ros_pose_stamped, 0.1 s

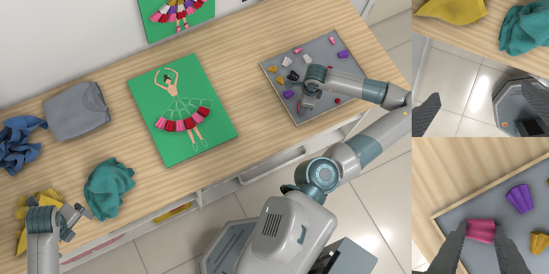R 256 -566 823, -1 0 -100, 43 -90 0, 43. L 561 323 1104, 0 0 -100, 0 -100 0, 128. Base. Camera 118 228 2479, 21 -27 -94, -81 -59 -1
right_pose: {position: {x: 0.2559, y: -0.5664, z: 0.8227}, orientation: {x: -0.976, y: -0.219, z: 0.003, w: 0.000}}
right_gripper: {position: 0.0431}
left_pose: {position: {x: 0.5605, y: 0.3227, z: 1.1040}, orientation: {x: -1.000, y: -0.001, z: 0.001, w: 0.000}}
left_gripper: {position: 0.1280}
base: {forward: 0.0000, left: 0.0000, turn_left: 0.000}

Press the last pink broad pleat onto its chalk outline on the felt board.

right_pose: {position: {x: 0.2564, y: -0.5664, z: 0.8367}, orientation: {x: -0.976, y: -0.219, z: 0.003, w: 0.000}}
right_gripper: {position: 0.0372}
left_pose: {position: {x: 0.5605, y: 0.3226, z: 1.1040}, orientation: {x: -1.000, y: -0.001, z: 0.001, w: 0.000}}
